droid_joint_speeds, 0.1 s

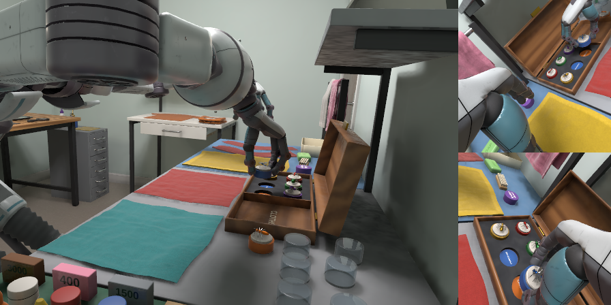R joints 133 38 -99 116 63 -61 58, 715 13 870, -1 0 -100, 88 48 -1, 42, tips 21 24 153, 30 87 155, 5 87 154. L joints 102 77 -52 112 95 -69 -6, 679 375 966, 0 0 -100, -77 64 0, 119, tips 22 14 152, 30 -130 154, 6 -130 154. Torso joints 291. Camera 648 -844 1096, -3 98 -22, 100 5 6

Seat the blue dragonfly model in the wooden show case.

[-0.07, -0.34, 0.00, -0.29, 0.01, 0.03, 0.00, 0.77, 0.000, 0.000, 0.000, 0.000, 0.000, 0.000, 0.000, 0.000, 0.000, -0.01, -0.02, -0.01, -0.01, -0.01, 0.01, 0.00, 0.00, 0.000, 0.000, 0.000, 0.000, 0.000, 0.000, 0.000, 0.000, 0.000, 0.007]
